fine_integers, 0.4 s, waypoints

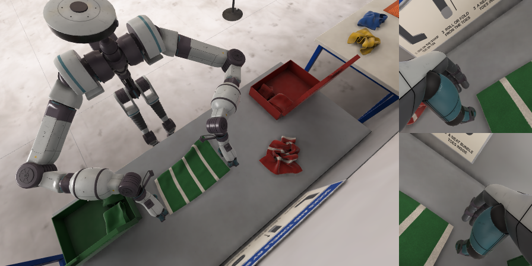R 718 -240 927, 0 0 -100, 100 2 0, 45, tips 21 25 153, 30 90 154, 6 91 154. L 723 203 927, 0 1 -100, -100 -1 0, 46, tips 22 -25 153, 30 -91 154, 6 -91 155. Base. Camera 942 -53 1988, -38 20 -90, 58 81 -7
71841,-24003,92686,-22004,-22416,-37,4498,2103,2512,15281,2996,9048,15443,607,9051,15423,72320,20324,92720,-22224,22076,32,4559,2169,-2488,15316,2986,-9069,15445,563,-9105,15452,0,0,0

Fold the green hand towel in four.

73036,-20541,88235,-22761,-21893,-211,4478,2095,2499,15282,2995,9029,15440,611,9058,15419,73247,17763,88339,-22152,21885,-134,4584,2164,-2460,15305,2986,-9105,15450,591,-9166,15448,10,7,1
